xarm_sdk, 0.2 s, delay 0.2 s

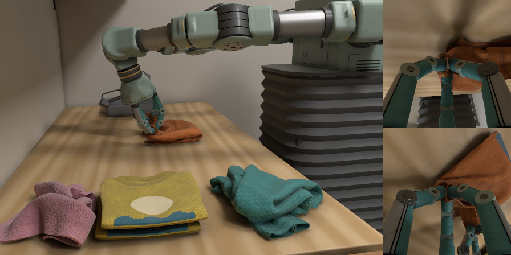R 591 -93 51, -33 12 -94, -46 85 27, 3, tips 0 -10 144, 7 4 143, -8 4 143. L 589 42 50, -33 -12 -94, 56 -82 -9, 1, tips 0 10 144, 7 -4 143, -7 -4 143. Base. Camera 659 992 289, -18 -95 -24, -98 19 0
right.set_servo_cartesian([591.1, -93.2, 50.7, 164.0, -12.7, -148.2])
right.set_gripper_position(15)
right.move_thumb(0.0, -9.8, 144.1)
right.move_index(7.5, 4.3, 143.4)
right.move_middle(-8.3, 4.3, 143.0)
left.set_servo_cartesian([589.5, 42.4, 49.6, -174.4, 19.4, 35.9])
left.set_gripper_position(9)
left.move_thumb(0.0, 10.0, 143.9)
left.move_index(7.1, -4.0, 142.9)
left.move_middle(-6.9, -4.3, 143.2)
base.move(0.0, 0.0, 0.0)

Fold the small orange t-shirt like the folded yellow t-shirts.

right.set_servo_cartesian([573.7, -93.8, 65.6, 164.3, -12.4, -148.8])
right.set_gripper_position(96)
right.move_thumb(0.0, 9.9, 131.3)
right.move_index(-17.1, -9.8, 123.5)
right.move_middle(16.3, -9.5, 123.2)
left.set_servo_cartesian([571.9, 43.4, 65.8, -174.8, 19.1, 35.8])
left.set_gripper_position(99)
left.move_thumb(0.0, -9.6, 131.1)
left.move_index(-17.9, 10.1, 122.9)
left.move_middle(16.8, 9.7, 123.3)
base.move(0.0, -0.1, 0.0)
